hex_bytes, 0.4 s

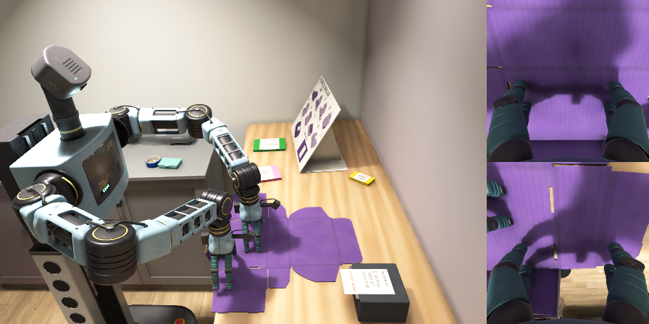R -121 767 725, 0 100 -5, -6 -5 -100, 112, tips 18 -66 131, 19 66 131, -19 66 131, -19 -67 131. L -38 779 871, 2 100 0, -7 0 -100, 112, tips 19 67 131, 19 -66 131, -19 -67 130, -19 66 131. Base. Camera 1643, -5 51 86, 100 9 0

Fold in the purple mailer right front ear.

9079545B97B98878080008008008008008008008008008008008008008008008008008008001778008008008008008008008008008007ED7FB800800800
